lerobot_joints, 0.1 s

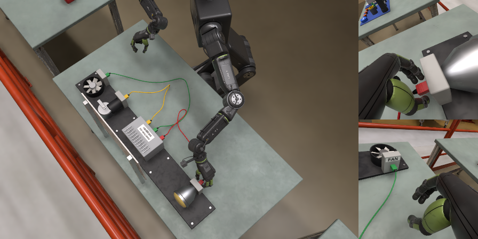R joints 80 10 -87 117 38 -106 125, 421 64 174, 16 26 -95, 93 -35 6, 30, tips 15 24 124, 23 69 125, 6 69 125, -10 40 66, -22 39 60. L joints -31 66 40 65 31 -73 99, 210 837 65, 22 16 -96, 57 -82 0, 32, tips 15 -24 124, 24 -70 125, 6 -71 126, -10 -40 66, -22 -39 59. Torso joints 441. Base. Camera 329 1246 1787, -3 -41 -91, -99 16 -3
{"right_j1.pos": 79.9, "right_j2.pos": 9.6, "right_j3.pos": -87.2, "right_j4.pos": 117.1, "right_j5.pos": 38.1, "right_j6.pos": -105.5, "right_j7.pos": 124.8, "right_grip.pos": 31, "right_thumb_x.pos": 14.6, "right_thumb_y.pos": 24.4, "right_thumb_z.pos": 124.0, "right_index_x.pos": 23.2, "right_index_y.pos": 69.2, "right_index_z.pos": 125.2, "right_middle_x.pos": 6.4, "right_middle_y.pos": 69.2, "right_middle_z.pos": 125.5, "right_ring_x.pos": -10.1, "right_ring_y.pos": 40.0, "right_ring_z.pos": 65.8, "right_little_x.pos": -21.6, "right_little_y.pos": 38.9, "right_little_z.pos": 59.7, "left_j1.pos": -31.5, "left_j2.pos": 66.5, "left_j3.pos": 39.8, "left_j4.pos": 65.5, "left_j5.pos": 31.4, "left_j6.pos": -72.9, "left_j7.pos": 99.0, "left_grip.pos": 33, "left_thumb_x.pos": 15.3, "left_thumb_y.pos": -23.7, "left_thumb_z.pos": 124.5, "left_index_x.pos": 23.5, "left_index_y.pos": -69.9, "left_index_z.pos": 125.2, "left_middle_x.pos": 6.1, "left_middle_y.pos": -70.5, "left_middle_z.pos": 125.5, "left_ring_x.pos": -10.0, "left_ring_y.pos": -40.1, "left_ring_z.pos": 65.8, "left_little_x.pos": -21.5, "left_little_y.pos": -38.9, "left_little_z.pos": 59.4, "t1.pos": 440.6, "forward.pos": 0.0, "left.pos": 0.0, "turn_left.pos": 0.0}

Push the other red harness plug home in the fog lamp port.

{"right_j1.pos": 79.9, "right_j2.pos": 9.6, "right_j3.pos": -87.2, "right_j4.pos": 117.1, "right_j5.pos": 38.1, "right_j6.pos": -105.5, "right_j7.pos": 124.8, "right_grip.pos": 31, "right_thumb_x.pos": 14.7, "right_thumb_y.pos": 24.3, "right_thumb_z.pos": 124.0, "right_index_x.pos": 23.2, "right_index_y.pos": 69.2, "right_index_z.pos": 125.2, "right_middle_x.pos": 6.2, "right_middle_y.pos": 68.4, "right_middle_z.pos": 125.6, "right_ring_x.pos": -10.1, "right_ring_y.pos": 40.0, "right_ring_z.pos": 65.7, "right_little_x.pos": -21.4, "right_little_y.pos": 38.8, "right_little_z.pos": 59.7, "left_j1.pos": -31.1, "left_j2.pos": 66.5, "left_j3.pos": 39.2, "left_j4.pos": 65.1, "left_j5.pos": 31.4, "left_j6.pos": -72.6, "left_j7.pos": 99.1, "left_grip.pos": 31, "left_thumb_x.pos": 15.3, "left_thumb_y.pos": -26.5, "left_thumb_z.pos": 124.5, "left_index_x.pos": 23.5, "left_index_y.pos": -68.0, "left_index_z.pos": 125.2, "left_middle_x.pos": 6.1, "left_middle_y.pos": -68.0, "left_middle_z.pos": 125.5, "left_ring_x.pos": -10.0, "left_ring_y.pos": -40.1, "left_ring_z.pos": 65.9, "left_little_x.pos": -20.6, "left_little_y.pos": -39.0, "left_little_z.pos": 59.1, "t1.pos": 440.6, "forward.pos": 0.1, "left.pos": 0.0, "turn_left.pos": 0.0}
